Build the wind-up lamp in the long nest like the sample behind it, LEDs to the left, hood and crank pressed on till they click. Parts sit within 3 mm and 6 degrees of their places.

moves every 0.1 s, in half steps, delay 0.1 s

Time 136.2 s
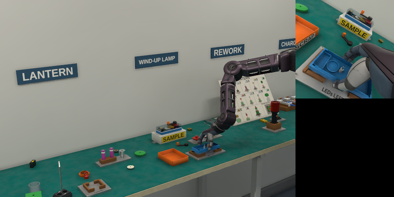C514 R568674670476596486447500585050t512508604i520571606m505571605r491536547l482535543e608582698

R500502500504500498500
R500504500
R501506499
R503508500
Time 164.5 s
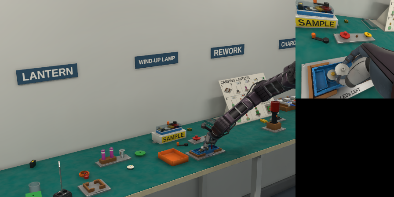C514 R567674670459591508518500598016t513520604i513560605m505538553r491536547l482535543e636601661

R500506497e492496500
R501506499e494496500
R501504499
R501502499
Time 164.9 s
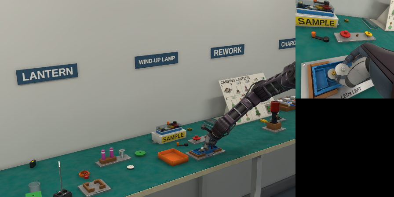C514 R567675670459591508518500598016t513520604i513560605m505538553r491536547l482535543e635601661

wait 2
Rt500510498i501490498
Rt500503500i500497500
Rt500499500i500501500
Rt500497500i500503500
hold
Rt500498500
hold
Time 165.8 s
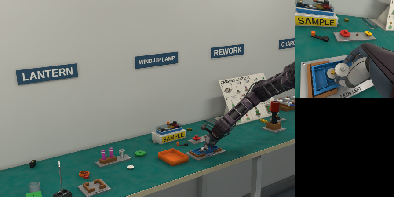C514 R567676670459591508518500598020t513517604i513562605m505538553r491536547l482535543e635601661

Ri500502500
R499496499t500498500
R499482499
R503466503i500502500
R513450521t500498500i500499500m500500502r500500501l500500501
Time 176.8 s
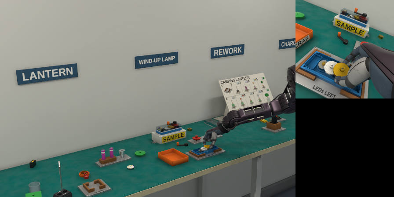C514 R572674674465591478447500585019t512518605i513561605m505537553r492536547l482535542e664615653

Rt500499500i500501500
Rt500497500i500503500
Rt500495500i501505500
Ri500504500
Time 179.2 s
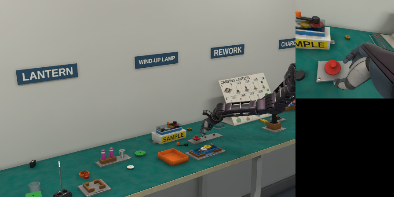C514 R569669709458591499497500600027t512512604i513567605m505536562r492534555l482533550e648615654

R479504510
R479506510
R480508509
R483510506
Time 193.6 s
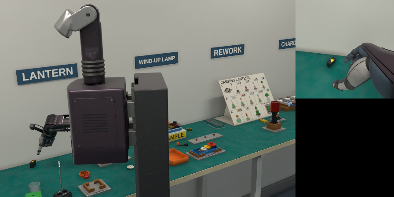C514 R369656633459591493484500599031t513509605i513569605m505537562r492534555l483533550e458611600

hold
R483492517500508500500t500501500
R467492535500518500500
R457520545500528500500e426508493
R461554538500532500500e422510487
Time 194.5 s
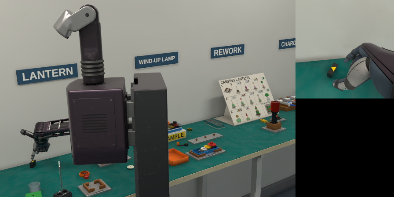C514 R361667643458591504510500600031t513509605i513569605m505537562r492534555l483533550e441611598

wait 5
R501498499
hold
hold
hold
R493502504e486496500
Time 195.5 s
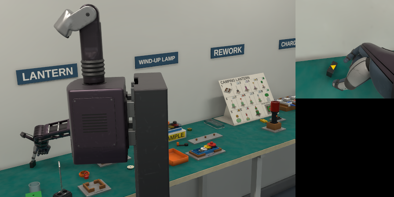C514 R361668643458591505512500599031t513509605i513569605m505537562r492534555l483533550e440610598

R483504512e472492498
R476506516e460490495
R475510515e459494491
R481518512e461500488
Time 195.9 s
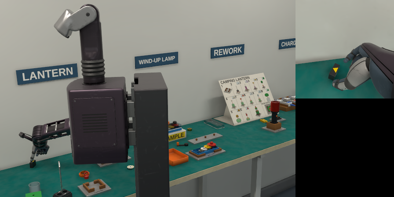C514 R358670645458591505512500599031t513509605i513569605m505537562r492534555l483533550e435609598

R487522507e467504485
R496526502e476506485
R499524499e481506488
R501514499e490504493
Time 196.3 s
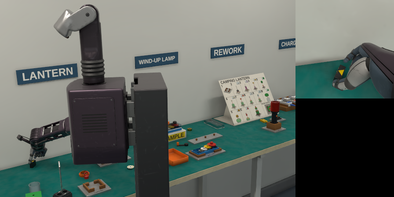C514 R355674647458591505512500599031t513509605i513569605m505537562r492534555l483533550e429610595

hold
hold
Rt500506500i500494500
Rt500512500i500488500
Ri500488500
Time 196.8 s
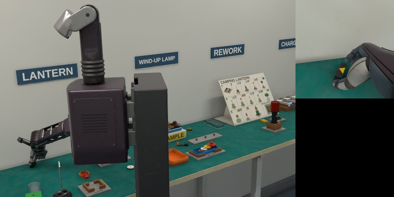C514 R355676647458591505512500599029t513510605i513568605m505537562r492534555l483533550e428610594

Rt500504499i501496499
Rt500508498i501492498m500500498r500500498l500500499
Rt501514496i502486496m500500497l500500498
R501496496t501515497r500500497
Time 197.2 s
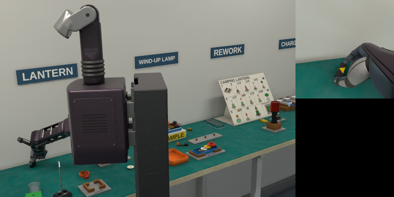C514 R355676647458591505512500599020t513516604i513561605m505537562r492534555l482533550e428610594

R500482497500498500500t501515497i501485497m500500497l501500498
R501462499500496500500m500500497r500500498l501500498e518470525
R504436498500490500500i502485497r500500498
R511418494500482500500m500500497r500500498l500500498
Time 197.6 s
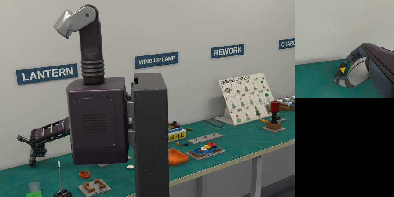C514 R355671647458591504510500600019t513517604i512561605m505537557r492534552l483533547e431605599

R519404488500478500500
R529404478500476500500m500500498r499500498l500500498
R546418463500474500500m500500498r499500498
R559438449500472500500
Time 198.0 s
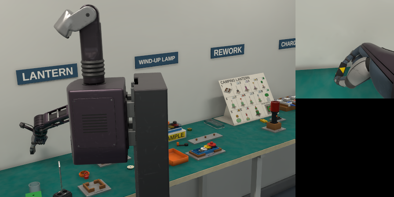C514 R358656645458591500497499600019t513517604i513561605m505537555r492534550l483533545e440593607

R570464437499472501500
R572490436497476500500m500501499r500501499l500501499
R554504452497484497500
R530508474497492497500
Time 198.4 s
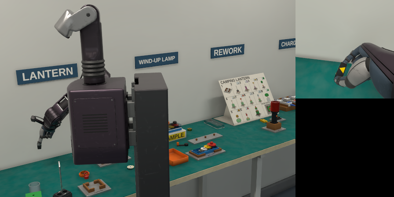C514 R372647634458590492479499598019t513517604i513561605m505537553r492534549l482533544e446564612

R515508487499494499500
R512506490e507504501
R511504488500496500500e514508502
R511504488e517508502
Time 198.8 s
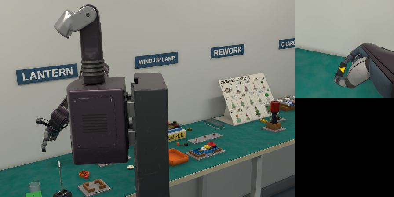C514 R376649630459591489474500597019t513517604i513561605m505538553r492534548l482534543e447561612

R514506494500498500500e520512502
R514506494500498500500e527520504
R508506488500496500500e527522504
R502504486500496500500t502515497r500501499l500501499e514520502
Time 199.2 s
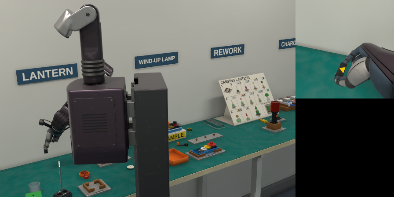C514 R379650629459591489473500596019t513517604i513561605m505538553r492534548l482534543e450563612

hold
R500500497
hold
hold
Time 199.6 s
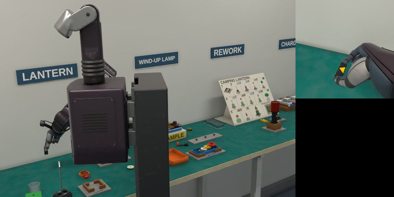C514 R379651628460591488471500596019t513518604i513561605m505538553r492535547l482535543e453565613

B499500500
B495499500
B488497500
B481495500
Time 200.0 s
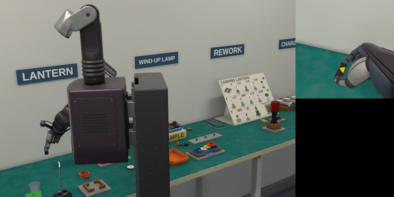C514 R381651628460591488471500596019t513518604i513561605m505538553r492535547l482535543e455565613

B474493500
B468491499
B462489499
B456488500
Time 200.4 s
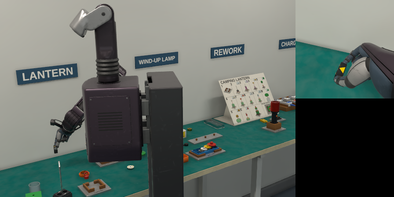C514 R392651632460591488472500596019t513518604i513561605m505538553r492535547l482535543e463565616

B451487500
B446486500
B442484499
B438483499
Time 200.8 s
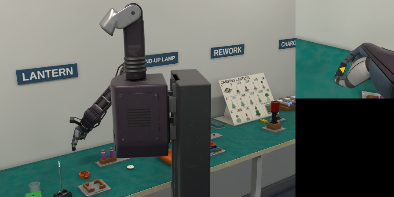C514 R412651638460591488472500596019t513518604i513561605m505538553r492535547l482535543e483565622

B434482499
B431482499
B429481499
B427480499
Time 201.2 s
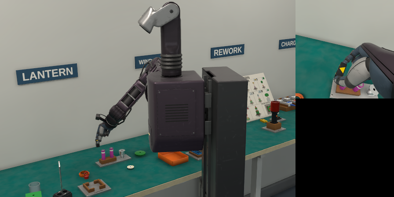C514 R444651648460591488472500596019t513518604i513561605m505538553r492535547l482535543e517565632

B427480500
B426480500
B428481499
B427481499
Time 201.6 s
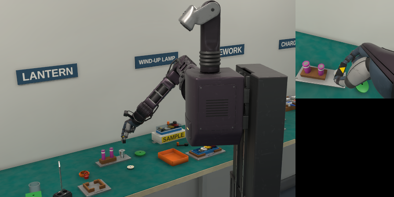C514 R470651656460591488472500596019t513518604i513561605m505538553r492535547l482535543e539565639

B429481499
B431481500
B434482499
B437483499
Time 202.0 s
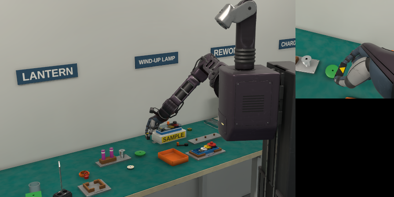C514 R503651666459591488472500596019t513518604i513561605m505538553r492535547l482535543e575565650

B440484499
B445485500
B451487500
B457488500
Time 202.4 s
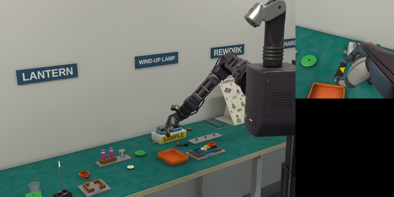C514 R524651672459591488472500596019t513518604i513561605m505538553r492535547l482535543e594565655

B462490499
B467491500
B473493500
B481495500
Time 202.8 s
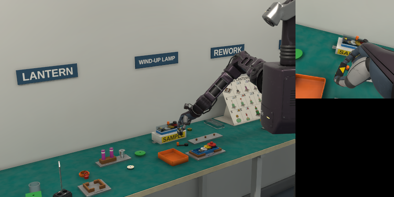C514 R539651677459591488472500596019t513518604i513561605m505538553r492535547l482535543e610565660

B487497499
hold
Rt503515497r500501500
hold
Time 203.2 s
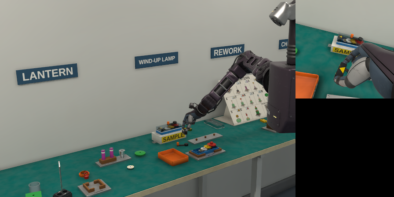C514 R543651678459591488472500596019t513518604i513561605m505538553r492535547l482535543e616565662

hold
hold
Rt500514497
hold
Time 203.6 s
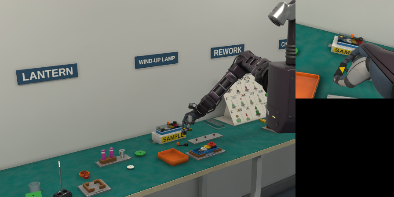C514 R543651678459591488472500596019t515518604i513561605m505538553r492536547l482535543e616565662

hold
R489506503494500494500
R478512506487500490500
R470516505490498490500
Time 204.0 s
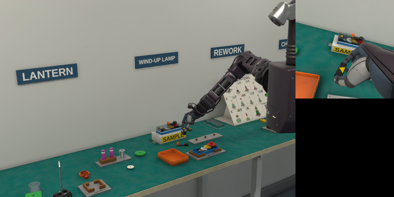C514 R542652679462591486473503596019t515518604i513561605m505538553r492536547l482535543e615566662

R470516499498494496500
R473518494506490500500
R477520489509488505500
R485522486507486507500
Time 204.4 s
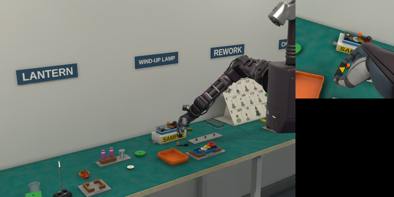C514 R536656679465592483468505595019t515518604i513561605m505538553r492536547l482535543e611571662

R495520485504486507500
R501512487t499514497
hold
hold
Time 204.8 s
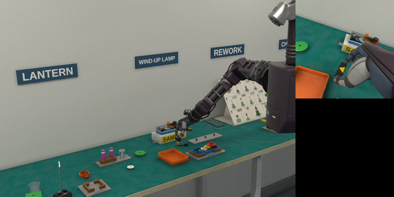C514 R535659676462591483461501592019t514518604i513561605m505538553r492536547l482535543e610573661

hold
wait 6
Re499502499
Re499502499
Re500502500
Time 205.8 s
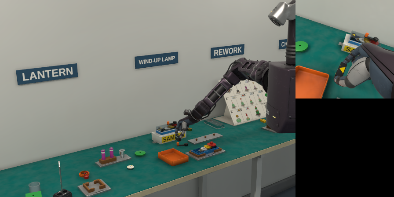C514 R535659676462591483461501592019t513518604i513561605m505538553r492536547l482535543e610573661

Re500502500
Re527530498
Re540548496
Re556570493
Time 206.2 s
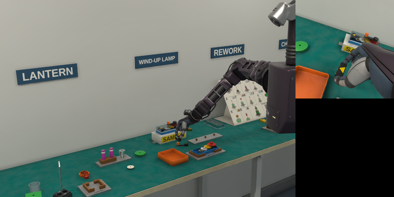C514 R535659676462591483461501592019t513518604i513561605m505538553r492536547l482535543e610573661

Re575588488
Re593598483
Re601602477
Re598602469
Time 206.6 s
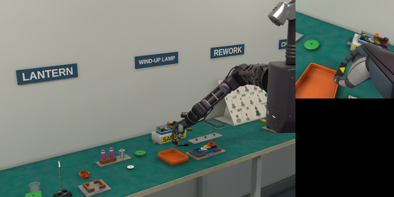C514 R530661669463591479456503590019t513518604i513561605m505538553r492536547l482535543e612582660

R537482546e578596464
Re541584462
Re515578461
R496500493500498500500e510570460
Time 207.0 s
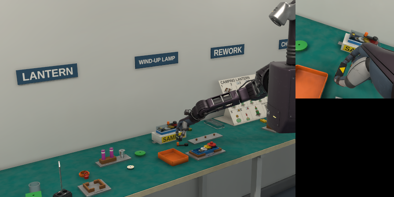C514 R536659677463591483461501592019t513518604i513561605m505538553r492536547l482535543e626600655

R507506487496496502500e513544471
R517510483494492503500
R522512480493490502500
R525510480493492502500
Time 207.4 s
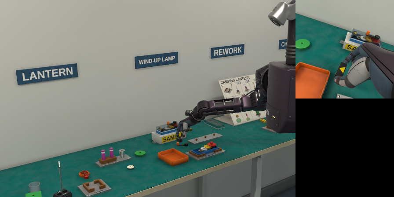C514 R537660675462590480459503591019t513518604i513561605m505538553r492536547l482535543e629609649

R526506478493494502500
R528504479493494502500
R531504482494494500500
R531502485497494500500t502514497
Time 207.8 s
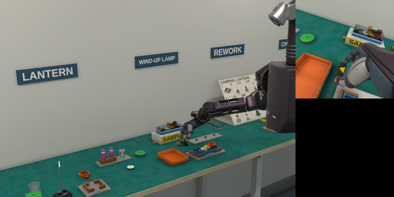C514 R542662671463589474454507589019t513518604i513561605m505538553r492536547l482535543e635608648

R531500485501494501500
R531502485503494503500
R531504485504494501500
R531508485507496501500e530516477
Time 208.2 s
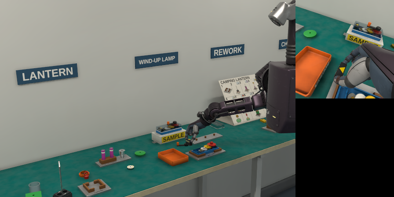C514 R549662668463588472450507587019t514517604i513561605m505538553r492536547l482535543e641607647

R528514485507496501500e528522471
R525520485507498498500e523522472
R519522485508498497500e515514481
R515522487e512514484
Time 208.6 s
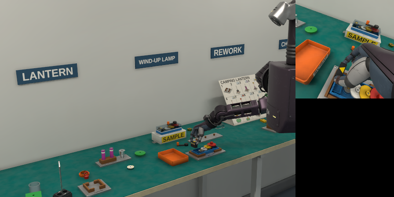C514 R555665666463590475448503585019t514517604i513561605m505538553r492536547l482535543e647610642

R510514493504500498500
hold
hold
hold
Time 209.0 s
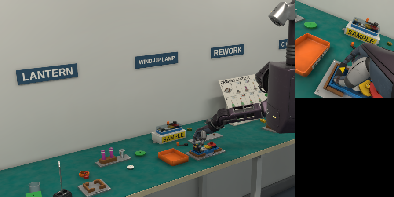C514 R557668665465591478448501585019t514517604i513561605m505538553r492536547l482535543e649612640

hold
hold
R497500497
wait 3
R499500499500498500500t500514497
R500502500
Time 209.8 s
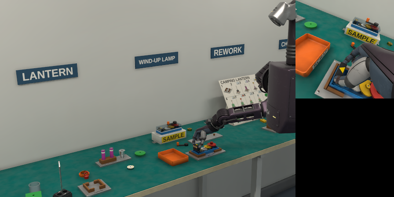C514 R557668665465591478448501585019t514517604i513561605m505538553r492536547l482535543e649612640

R499504501500496500500
R500506500
R499506499
R500508497
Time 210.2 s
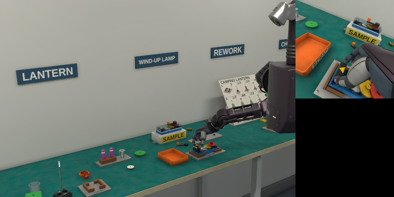C514 R557669665465591477446501584019t514518604i513561605m505538553r492536547l482535543e649611641

R499508499
R499510499
R499510499
R500508497
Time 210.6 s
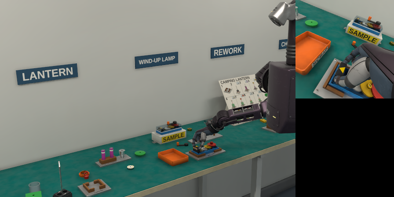C514 R557671665465591477446501584019t514518604i513561605m505538553r492536547l482535543e648612640

R500508497
R499498499
R499498499
hold
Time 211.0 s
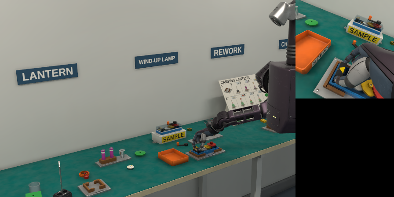C514 R557671665465591477446500584019t513517604i513561605m505538553r492536547l482535543e648613640

hold
hold
hold
R499490499
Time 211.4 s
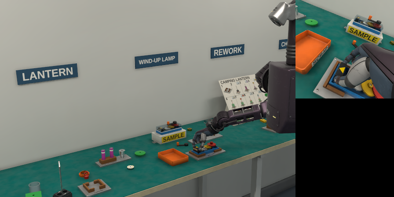C514 R557672665465591477446501584019t513517604i513561605m505538553r492536547l482535543e648613640

R499484499
R500486497
R500494497
hold
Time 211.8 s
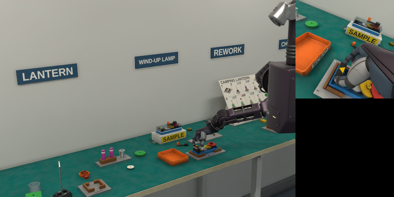C514 R557669665465591477446501584019t513517604i513561605m505538553r492536547l482535543e648611641

hold
R500500497503500497500
R500502497508502494500
R500504494510502495500
R498506496
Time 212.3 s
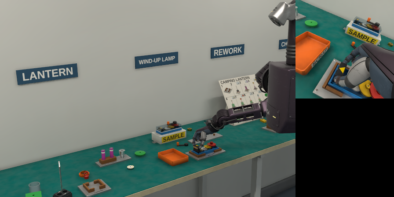C514 R557670665466592479447500584019t513517604i513561605m505538553r492536547l482535543e648612640

R500508497501500499500
R500510500
R499510499
R499508499
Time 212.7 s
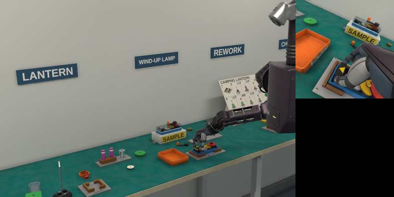C514 R557671665467593481447498585019t514517604i513561605m505538553r492536547l482535543e648614639

R500510497
R500498497
hold
R500498500
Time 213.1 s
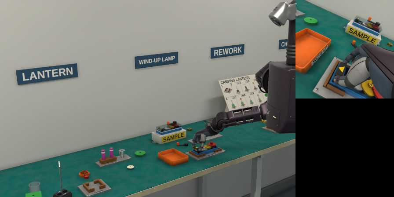C514 R557672665467593481447498585019t514517604i513561605m505538553r492536547l482535543e648614639

hold
hold
hold
hold
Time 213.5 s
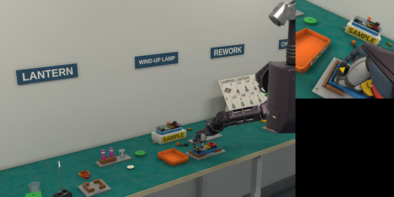C514 R557672665468593481447498585019t514517604i513561605m505538553r492536547l482535543e648614639

R501500499
hold
R500502497
R499504499
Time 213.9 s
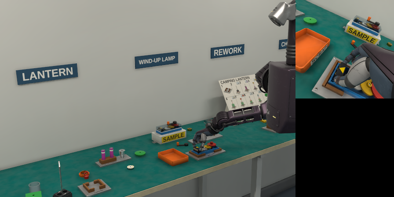C514 R557672665467593481447498585019t514517604i513561605m505538553r492536547l482535543e648614639

R499504499
R499506499
R500506497
R500506497
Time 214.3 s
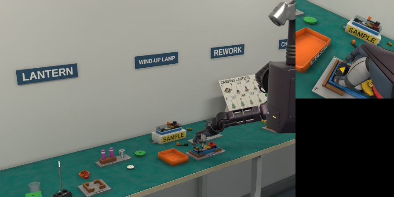C514 R557673665467593481447498585019t514517604i513561605m505538553r492536547l482535543e648615638

hold
hold
R499500499
hold
